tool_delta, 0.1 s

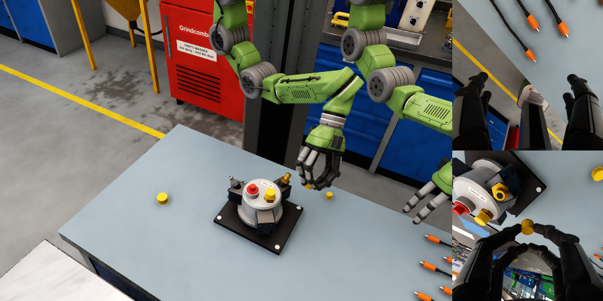R 228 641 559, -23 81 -54, 94 34 10, 15, tips 19 -15 146, 18 16 146, -18 6 143, -18 -7 143. L 549 696 529, 0 100 0, -94 0 -33, 126, tips 18 74 147, 18 -74 147, -18 -74 147, -18 74 147. Base. Camera 1684, 0 69 73, 100 -1 0

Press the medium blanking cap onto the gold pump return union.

R525484464517493491486t500511496i500485494m500495498r500505497 L500500500500500500500 B500500500
